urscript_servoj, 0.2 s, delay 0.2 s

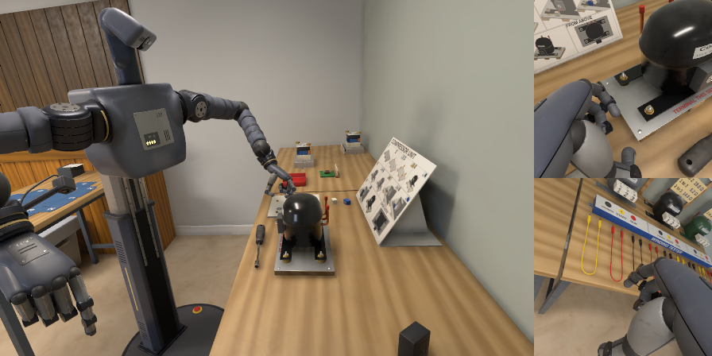R joints 70 102 -81 116 76 -43 21, 431 -480 231, 0 0 -100, 100 0 0, 55, tips 15 -1 124, 15 94 125, 6 43 74, -10 40 66, -21 39 59. L joints -16 81 -22 127 29 -29 85, 396 273 106, 3 -49 -87, -98 -17 6, 27, tips 16 -17 107, 16 -74 108, 6 -44 74, -10 -40 66, -21 -40 59. Torso joints 767. Base. Camera 873 -627 538, -48 82 -32, 88 48 -8
servoj([1.2293, 1.7741, -1.4165, 2.0212, 1.3304, -0.7588, 0.3720]) # right
rq_move(110) # right
set_thumb([0.015, -0.001, 0.124]) # right
set_index([0.015, 0.094, 0.125]) # right
set_middle([0.006, 0.043, 0.074]) # right
set_ring([-0.010, 0.040, 0.066]) # right
set_little([-0.021, 0.039, 0.059]) # right
servoj([-0.2796, 1.4110, -0.3769, 2.2247, 0.5137, -0.4986, 1.4911]) # left
rq_move(184) # left
set_thumb([0.016, -0.017, 0.107]) # left
set_index([0.016, -0.074, 0.108]) # left
set_middle([0.006, -0.044, 0.074]) # left
set_ring([-0.010, -0.040, 0.066]) # left
set_little([-0.021, -0.040, 0.059]) # left
set_torso([0.767])
set_base([0.000, 0.000, 0.0000])

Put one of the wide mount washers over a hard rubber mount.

set_index([0.014, 0.095, 0.125]) # right
set_middle([0.006, 0.044, 0.074]) # right
servoj([-0.2027, 1.5112, -0.4972, 2.1686, 0.6824, -0.3923, 1.1137]) # left
rq_move(220) # left
set_thumb([0.017, -0.024, 0.105]) # left
set_index([0.017, -0.068, 0.106]) # left
set_middle([0.006, -0.044, 0.073]) # left
set_little([-0.022, -0.040, 0.059]) # left
set_base([0.000, 0.000, 0.0004])
